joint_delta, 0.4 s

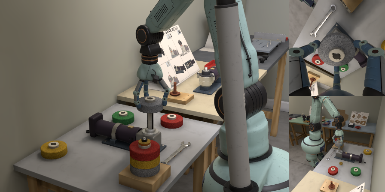R joints 17 2 124 4 45 -31, 336 -100 206, 1 1 -100, 98 21 1, 92, tips 0 -55 147, 47 27 147, -46 26 147. Torso joints 267. Base. Camera -313 1078 747, 46 -81 -36, -87 -49 -2

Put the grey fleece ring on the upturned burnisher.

R500508505501487499485t500523498i469485494m530483493 B500500500
